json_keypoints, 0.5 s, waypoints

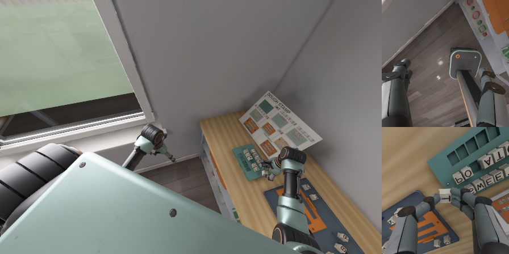R 486 -285 95, 0 0 -100, 98 18 0, 17, tips 0 -17 145, 12 17 146, -12 17 146. L 322 291 154, 0 0 -100, 0 -100 0, 126, tips 0 75 145, 12 -74 147, -12 -74 147. Base. Camera 120 29 844, 54 23 -81, 39 -92 0
{"right": {"points": [486.5, -285.8, 214.8, 468.0, -288.6, 94.8, 504.4, -282.1, 94.8], "thumb": [0.0, -17.1, 144.6], "index": [11.5, 17.1, 146.3], "middle": [-11.5, 17.0, 146.0]}, "left": {"points": [322.1, 290.6, 274.0, 321.9, 217.5, 154.0, 321.9, 363.6, 153.9], "thumb": [0.0, 75.1, 145.5], "index": [11.5, -74.1, 146.5], "middle": [-11.5, -74.1, 146.5]}, "base": [0.0, 0.0, 0.000]}

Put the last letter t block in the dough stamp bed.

{"right": {"points": [540.0, -234.9, 209.8, 532.3, -228.1, 89.7, 549.5, -242.0, 89.9], "thumb": [0.0, -7.1, 140.6], "index": [11.5, 9.1, 143.8], "middle": [-11.5, 9.1, 143.6]}, "left": {"points": [322.4, 290.6, 274.6, 322.1, 217.1, 154.9, 322.2, 363.2, 154.4]}, "base": [0.2, 0.1, 0.000]}
